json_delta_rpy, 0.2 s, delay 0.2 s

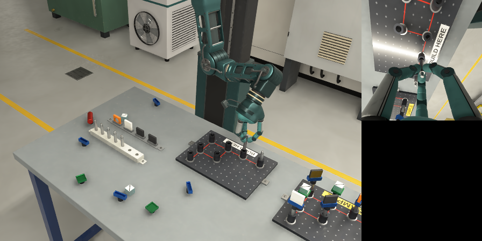R 210 323 955, 0 0 -100, -97 25 0, 6, tips 0 -10 152, 10 6 152, -11 6 152. Base. Camera 1156 784 1768, -63 -51 -59, -64 77 2

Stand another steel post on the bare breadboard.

{"arm": {"position": {"x": -0.5, "y": 0.5, "z": -5.3}, "grip": 0.03}}
